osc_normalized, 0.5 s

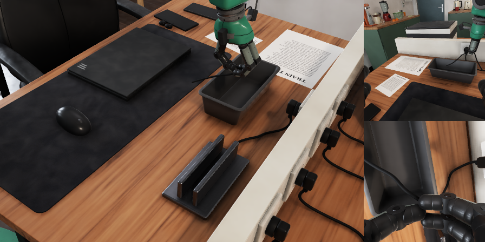R 807 -317 148, 20 -13 -97, 32 -93 19, 0, tips 0 -7 130, 12 2 130, -12 3 131. L 654 89 296, 78 -59 -22, -63 -76 -16, 126, tips 0 75 145, 12 -74 147, -12 -74 147. Camera 263 -937 683, 41 64 -65, 86 -50 5

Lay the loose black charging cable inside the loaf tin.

[0.419, 0.088, -0.022, -0.044, -0.083, -0.074, 1.00, 0.000, 0.000, 0.000, 0.000, 0.000, 0.000, 0.000, 0.000, 0.000, 0.000, 0.004, 0.000, 0.000, 0.000, 0.000, -1.00, 0.000, 0.000, 0.000, 0.000, 0.000, 0.000, 0.000, 0.000, 0.000]
